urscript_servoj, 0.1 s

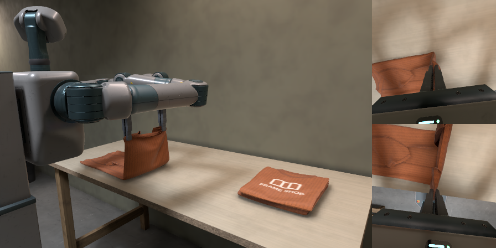R joints 89 15 -80 127 -85 98 112, 403 0 212, 0 1 -100, 0 -100 -1, 7. L joints 91 14 -83 86 90 -97 -108, 634 -1 211, 0 0 -100, 0 -100 0, 6. Torso joints 707. Base. Camera -355 -970 503, 76 62 -19, 63 -78 -3
servoj([1.5526, 0.2650, -1.3932, 2.2168, -1.4886, 1.7157, 1.9569]) # right
rq_move(241) # right
servoj([1.5800, 0.2364, -1.4452, 1.4955, 1.5622, -1.6976, -1.8841]) # left
rq_move(243) # left
set_torso([0.707])
set_base([0.000, 0.000, 0.0000])

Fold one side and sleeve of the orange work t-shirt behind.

servoj([1.5568, 0.2482, -1.3984, 2.2038, -1.4853, 1.7216, 1.9614]) # right
rq_move(246) # right
servoj([1.5785, 0.2461, -1.4432, 1.5030, 1.5626, -1.6954, -1.8861]) # left
rq_move(240) # left
set_base([0.000, 0.020, -0.0003])
